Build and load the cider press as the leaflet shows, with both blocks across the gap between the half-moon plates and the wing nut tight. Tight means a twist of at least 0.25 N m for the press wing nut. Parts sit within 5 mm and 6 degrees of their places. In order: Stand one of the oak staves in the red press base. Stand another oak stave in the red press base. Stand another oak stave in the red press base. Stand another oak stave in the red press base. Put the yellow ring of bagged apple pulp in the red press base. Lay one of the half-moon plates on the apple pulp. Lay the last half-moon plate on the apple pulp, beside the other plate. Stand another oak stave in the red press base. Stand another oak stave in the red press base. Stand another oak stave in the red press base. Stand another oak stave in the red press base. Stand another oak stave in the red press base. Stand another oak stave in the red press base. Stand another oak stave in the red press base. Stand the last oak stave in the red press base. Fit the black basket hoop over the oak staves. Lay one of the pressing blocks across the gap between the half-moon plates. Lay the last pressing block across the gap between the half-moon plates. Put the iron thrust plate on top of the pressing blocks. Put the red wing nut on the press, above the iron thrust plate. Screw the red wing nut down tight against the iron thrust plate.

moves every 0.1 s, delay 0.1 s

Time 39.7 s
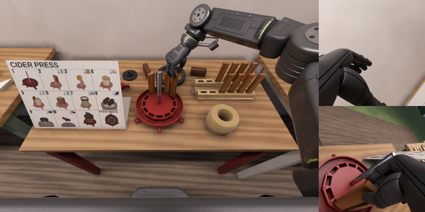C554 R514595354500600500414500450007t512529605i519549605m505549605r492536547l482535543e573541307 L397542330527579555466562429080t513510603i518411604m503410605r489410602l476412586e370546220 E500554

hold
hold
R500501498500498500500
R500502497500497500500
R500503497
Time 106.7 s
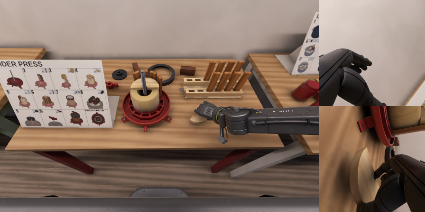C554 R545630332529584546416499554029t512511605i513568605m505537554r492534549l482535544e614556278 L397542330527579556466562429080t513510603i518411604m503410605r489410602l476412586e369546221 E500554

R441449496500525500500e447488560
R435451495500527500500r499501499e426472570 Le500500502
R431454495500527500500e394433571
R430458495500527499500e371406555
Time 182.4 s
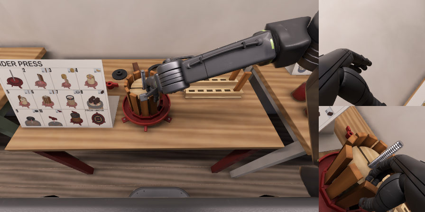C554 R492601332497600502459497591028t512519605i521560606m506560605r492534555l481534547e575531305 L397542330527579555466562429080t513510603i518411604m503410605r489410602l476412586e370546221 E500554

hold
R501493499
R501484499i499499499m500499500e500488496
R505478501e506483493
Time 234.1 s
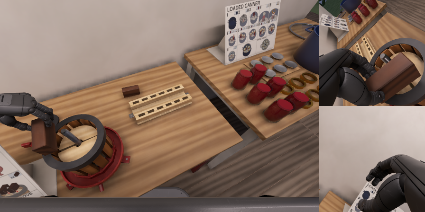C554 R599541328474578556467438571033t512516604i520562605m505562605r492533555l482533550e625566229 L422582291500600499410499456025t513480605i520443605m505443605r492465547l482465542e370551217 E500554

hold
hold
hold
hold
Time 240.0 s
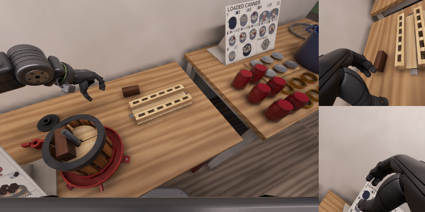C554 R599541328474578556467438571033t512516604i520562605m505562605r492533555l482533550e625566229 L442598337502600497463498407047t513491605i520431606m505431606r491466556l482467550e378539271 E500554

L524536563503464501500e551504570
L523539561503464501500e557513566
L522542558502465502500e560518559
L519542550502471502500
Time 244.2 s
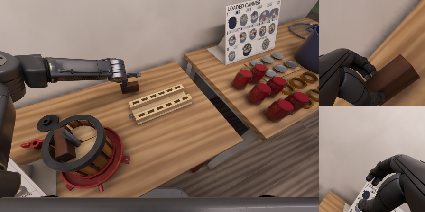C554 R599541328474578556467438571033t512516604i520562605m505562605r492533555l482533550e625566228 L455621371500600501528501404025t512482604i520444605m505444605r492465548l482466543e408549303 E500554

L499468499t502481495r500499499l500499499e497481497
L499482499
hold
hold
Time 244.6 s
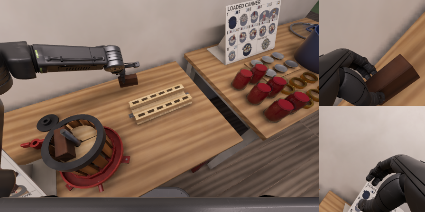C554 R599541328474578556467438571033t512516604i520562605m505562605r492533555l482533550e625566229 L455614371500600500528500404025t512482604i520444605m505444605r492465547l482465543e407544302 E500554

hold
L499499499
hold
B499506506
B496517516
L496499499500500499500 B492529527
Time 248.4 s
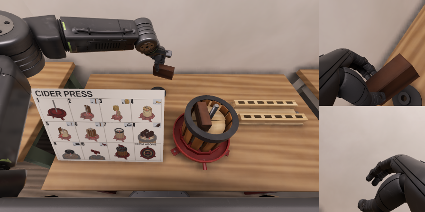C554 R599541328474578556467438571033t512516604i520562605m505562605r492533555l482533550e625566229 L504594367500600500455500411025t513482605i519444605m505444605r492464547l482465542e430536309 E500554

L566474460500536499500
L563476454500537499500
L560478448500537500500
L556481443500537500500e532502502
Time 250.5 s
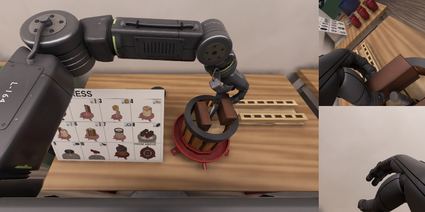C554 R599541328474578556467438571033t512516604i520562605m505562605r492533555l482533550e625566229 L548584313499600500400499500025t512482604i519444605m506444605r492464547l482465542e451538311 E500554

L497504499497499500500
L497504499497499500500
L497505499
L498506499
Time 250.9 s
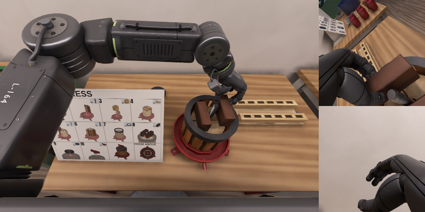C554 R599541328474578556467438571033t512516604i520562605m505562605r492533555l482533550e625566229 L548585313499600497400499499025t512482604i519444605m506444605r492464547l482465542e450540311 E500554

L498506499499500500500
L499506499
L499506499
L499506499
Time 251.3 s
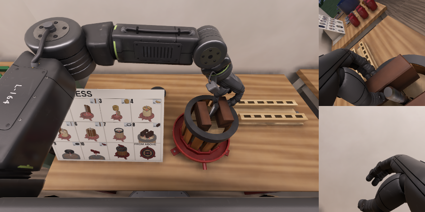C554 R599541328474578556467438571033t512516604i520562605m505562605r492533555l482533550e625566229 L548588313499600496400499499025t512482604i519444605m506444605r492464547l482465542e450541311 E500554

L499506499
L499506499
L499506499
L499506499
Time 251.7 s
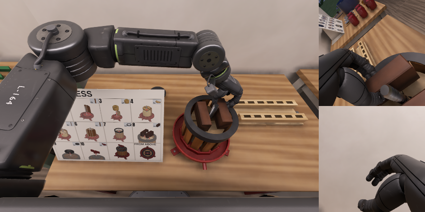C554 R599541328474578556467438571033t512516604i520562605m505562605r492533555l482533550e625566229 L548590313499600496400499499025t512482604i519444605m506444605r492464547l482465542e450543311 E500554

L498506499
L498507498
L498507498t503481495
L499507499t501490498i499505499m500504499
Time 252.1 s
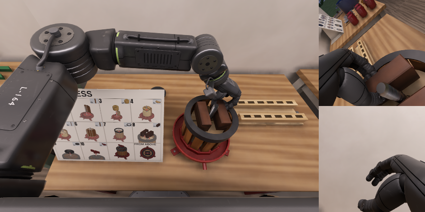C554 R599541328474578556467438571033t512516604i520562605m505562605r492533555l482533550e625566229 L547593313499600495400499499025t512482604i519444605m506444605r492464547l482465542e450544311 E500554

L499506499t499500500i500501500m500501500
L499504499t499501500i500499500m500499500
Lt500501500i500498500m500498500
Lt500501500i500497500m500497500
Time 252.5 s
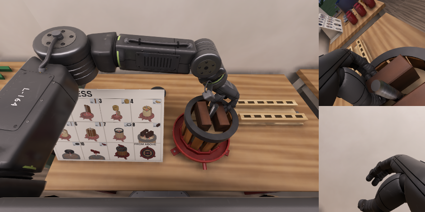C554 R599541328474578556467438571033t512516604i520562605m505562605r492533555l482533550e625566229 L547594313499600496400499499029t512484605i519443606m506443606r492464547l482465542e450545312 E500554

Lt500502500i500497500m500497500
Lt500504500i500497500m500497500
Lt500502500i500496500m500496500r500500501l500500501
R497500499t500498500i500503500m500503500 L499498499t500499500r500501503l500501503
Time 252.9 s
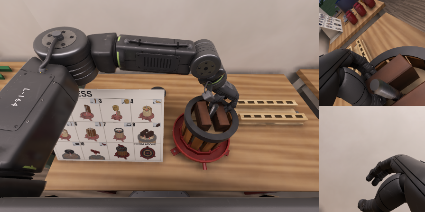C554 R599541328474578556467438571033t512516604i520562605m505562605r492533555l482533550e625566229 L547595313499600495400499499035t512487605i519439606m506439606r492464547l482465542e450545312 E500554

R491505502t500492500i500509500m500508500 L499489499r500502506l501502505
R483511507499500499500t500491500i500510500m500509500 L498480499r500501503l500501503
R468522513497499498500 L496471500r500500502l501502503e498485499
R455530519494499497500m500503500 L490467502500499499500r500500502l501501502e490481498
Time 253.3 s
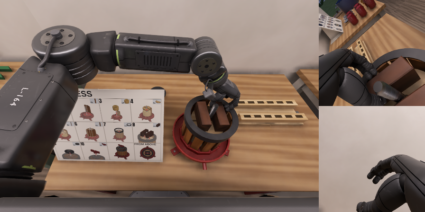C554 R594544330474579555467439572051t512508604i520572605m505571605r492533555l482533550e625565229 L547590313499600496400499499036t512485605i519437606m506437606r492465551l482467547e450543311 E500554

R443538524492499496500 L476465508500496497500l501501502
R437543526490499495500 L458465514501493496500
R432546528490498495500 L440465520501489493500r500500502l500500501
R431547528489498495500 L428467521502485491500
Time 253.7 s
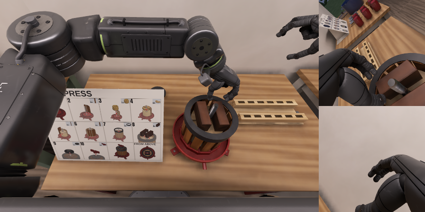C554 R578556338478585548464447577053t512507604i520572605m505572605r492533555l482533550e626553237 L539579316503600496400503494035t512485605i519437606m506437606r492465553l483468549e437537310 E500554

R430548527489498495500 L420469521502482490500e415494478
R431549527489498494500e481456571 L417471520503481490500r500501501l500499501e415496469
R431549527489498494500 L416473518503481490500e417499461
R431550528489498494500 L415475516504481490500e422505454
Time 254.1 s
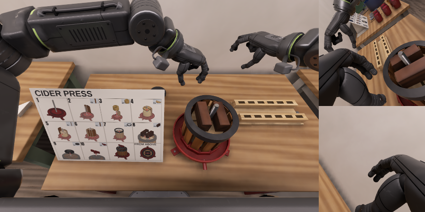C554 R557572347483592536459460582053t512507604i520572605m505572605r492533555l482533550e622538258 L514570324515599501404515475035t512485605i519437606m506437606r492466555l482467550e409536302 E500554

R431550528489498495500 L414476514504480490500e427508447
R432551528490498495500 L414477511505480490500e432511440
R432551527490498494500 L413478509505480490500e438513434
R433551527490499494500 L413478507506481491500
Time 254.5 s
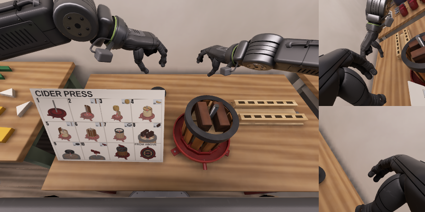C554 R533592357489597521455476586053t512507604i520572605m505572605r492533555l482533550e607534284 L484561330527596512417529453035t512485605i519437606m506437606r492466556l482467550e386539283 E500554

R434552527490499494500 L413479506507481492500
R435554527490499494500 L413480504507480492500
R437555527490499494500 L413480502507480492500
R440556526490499494500e419529538 L413480500508480493500
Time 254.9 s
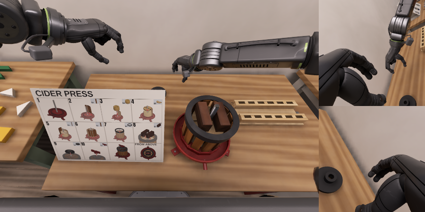C554 R515608365495599510452489587053t512507604i520572605m505572605r492533555l482533550e584539303 L459555332532592525430540441035t512485605i519437606m506437606r492466556l482467550e372544259 E500554

R448554522492499496500e427531527 L414480498509480493500
R458550517495499497500e439535518 L414481496509480494500
R474541511e462535508 L414481494509480494500
R487532505e480533503 L416482492510481495500
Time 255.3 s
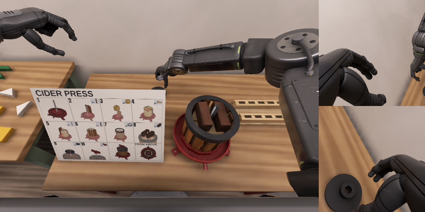C554 R499625372500600500451500587053t512507604i520572605m505572605r492533555l482533550e564550310 L431548332532586540448552432035t512485605i519437606m506437606r492466556l482467550e369549237 E500554

R497520502e492524501 L421483490509483496500
L429485489507486497500
R501503500 L444488490505491498500
L460491492
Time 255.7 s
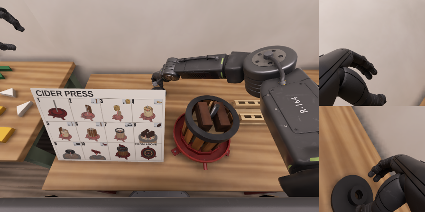C554 R497632373500600500451500587053t512507604i520572605m505572605r492533555l482533550e562556311 L403542330527579555465561429035t512485605i519437606m506437606r492466556l482467550e369552224 E500554

L478495495501498500500
hold
hold
L500499499
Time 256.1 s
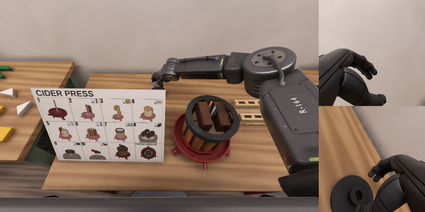C554 R497632373500600500451500587053t512507604i520572605m505572605r492533555l482533550e562556311 L397541329527579556466562429035t512485605i519437606m506437606r492466556l482467550e370552222 E500554

hold
hold
R501510499
R501520499t500503500i500497500m500497500
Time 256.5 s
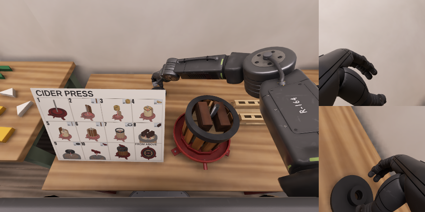C554 R497633373500600500451500587053t512507604i520572605m505572605r492533555l482533550e562556311 L397541329527579556466562429035t512485605i519437606m506437606r492466556l482467550e370552222 E500554

R501525498t500506500i500495500m500495500
R501521499500500500500i500495500m500495500
R501514498t500505500i500495500m500495500
Rt500504500i500495500m500495500
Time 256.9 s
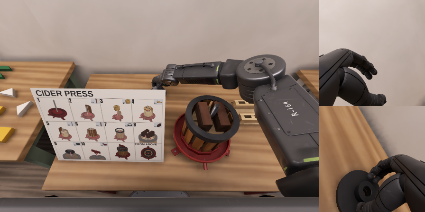C554 R497640373500600500451500587040t512513604i520566605m505565605r492533555l482533550e560561310 L397541329527579556466562429035t512485605i519437606m506437606r492466556l482467550e370552222 E500554

Rt500504500i500495500m500495500
Rt500504500i500495500m500495500
Rt500504500i500495500m500495500
Rt500504500i500495500m500499500
Rt500505499i499498499m500497499
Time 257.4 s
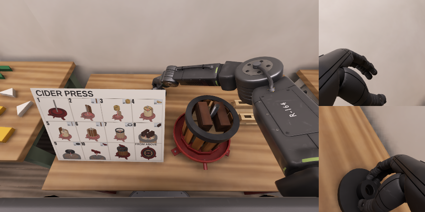C554 R497641373500600500451500587030t512518604i520560605m505561605r492533554l482533549e560562310 L397541329527579556466562429035t512485605i519437606m506437606r492466556l482467550e370552222 E500554

Rt501513497i499494498m500493497r500500498l500501498
Rt502521494i499490497m500489496l500500498
Rt502521494i499489498r500500497
Rt502522494i498489498m500488497l501500498
Rm499488496r500500498
Rr500500498l501500498
Rr499500498l500500498
hold
Ri499489497r500500498l500500498
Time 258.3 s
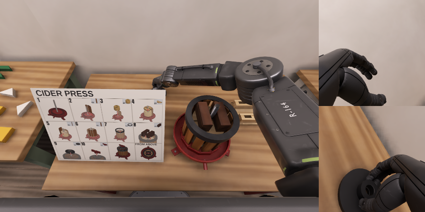C554 R497641373500600500451500587029t512518604i520560605m504560605r492533550l482533545e560562310 L397541329527579556466562429035t512485605i519437606m506437606r492466556l482467550e370552222 E500554

R501494499
R501484499
R503472496500499500500
R508460489500496500500r500501499l500501499e519471500
R514449479500490500500e533462496
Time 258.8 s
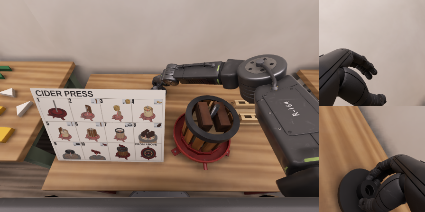C554 R497636372500600500450500587029t512518604i520559605m504560605r492533549l483533544e563557310 L397541329527579556466562429035t512485605i519437606m506437606r492466556l482467550e370552222 E500554

R521439469500482500500e544457490 Le501503503
R526433462500476500500e551455484
R530431457499472500500r499501499l500501500e555459477
R532431453499471500500e556465471
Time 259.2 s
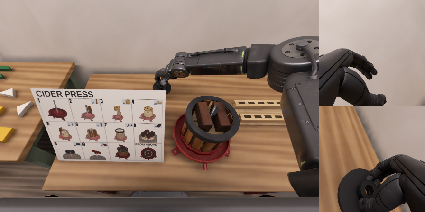C554 R504617363501600501435500576029t512518604i520559605m504560605r492534548l482534543e579543305 L397541329527579556466562429035t512485605i519437606m506437606r492466556l482467550e370553222 E500554

R533433451499470501500e556477467
R534435448499470501500e553483464
R536439446499470500500
R538443443499470500500
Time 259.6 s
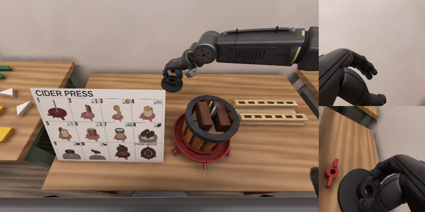C554 R516594346500600501412500547029t513518604i520559605m504560605r491535547l482535543e597535294 L397541329527579556466562429035t512485605i519437606m506437606r492466556l482467550e369553222 E500554

R540447441499470500500
R542453438499469500500r500501500
R544460435499469500500e537504455
R543470436499472500500e533506455
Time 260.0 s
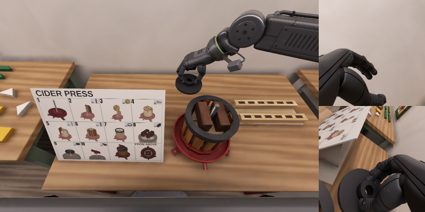C554 R529578326500600501401500515029t513518604i520559605m504560605r491535547l482535543e611536280 L397541329527579556466562429035t512485605i519437606m506437606r492466556l482467550e369553223 E500554

R540480441498477500500e528509458
R532492453498484500500e522509464
R522502468
R512506481499495500500
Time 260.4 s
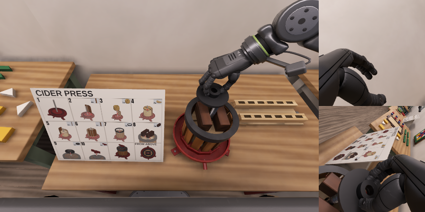C554 R540574310500600501400500494029t513518604i520559605m504560605r491536547l482535543e619539267 L397541329527579556466562429035t512485605i519437606m506437606r492466556l482467550e369553223 E500554

hold
hold
hold
hold
